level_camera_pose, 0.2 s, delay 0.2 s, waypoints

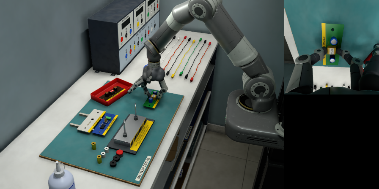R 52 940 1417, 0 100 0, -93 0 36, 25, tips 0 -25 176, 30 124 157, 0 23 179, -30 124 157. Base. Camera 992, -1 55 83, 100 1 0
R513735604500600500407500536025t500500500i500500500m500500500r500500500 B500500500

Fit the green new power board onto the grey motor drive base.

R513735604500600500407500537008t500512496i500489509m500484494r500489509
